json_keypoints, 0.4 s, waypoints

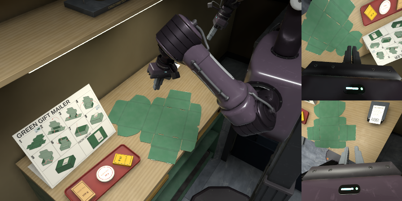R 428 -463 374, 32 31 -90, 36 -92 -19, 15. L 479 38 365, 24 5 -97, 60 77 19, 3. Base. Camera 64 793 1076, 37 -63 -68, -87 -50 -1
{"right": {"points": [390.1, -500.4, 481.3, 422.0, -447.2, 377.1, 434.7, -479.6, 370.4]}, "left": {"points": [450.3, 31.9, 480.9, 485.9, 47.2, 366.7, 472.1, 29.6, 362.4]}, "base": [0.0, 0.0, 0.000]}

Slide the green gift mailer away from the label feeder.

{"right": {"points": [422.4, -454.2, 373.7, 457.8, -398.6, 272.9, 470.1, -414.2, 270.6]}, "left": {"points": [435.7, 15.0, 364.5, 485.7, 22.7, 255.2, 470.1, 11.7, 249.1]}, "base": [0.1, 0.1, 0.000]}
